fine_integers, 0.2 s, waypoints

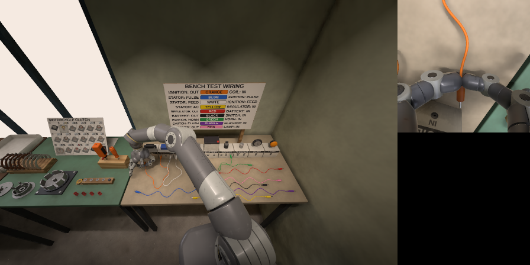R 660 377 56, -4 2 -100, -16 99 2, 0, tips 0 -14 158, 30 99 174, 0 7 160, -30 100 174. Base. Camera 21 138 906, 71 -17 -68, -23 -97 0
65999,37671,5583,2448,-30885,-334,0,0,-1426,15774,3035,9930,17426,0,676,16015,-3034,10035,17405,0,0,0

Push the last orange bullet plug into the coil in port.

67451,36627,4598,-1596,-30867,-323,0,0,-132,14975,3034,9862,17436,0,-1524,14466,-3034,10027,17416,23,0,-6
